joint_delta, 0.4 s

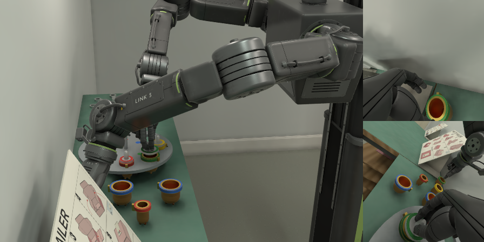R joints 101 19 -120 100 86 -26 15, 475 60 877, 0 0 -100, 34 94 0, 4, tips 13 30 104, 20 46 105, 5 47 105, -8 36 47, -18 35 43. L joints 101 38 -129 77 65 -66 106, 629 343 864, 0 0 -100, -57 -82 -1, 59, tips 13 -3 105, 20 -75 106, 5 -75 105, -8 -34 55, -18 -33 50. Torso joints 684. Base. Camera 539 1175 1419, -12 -91 -39, -99 13 1

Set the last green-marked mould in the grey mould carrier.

R482491493486480510508496t501515495i498493497m500492496r500499501l500500500 L444497531476465508511493t500496500i500504500m500504500r500500500l500500499 T501 B500500500
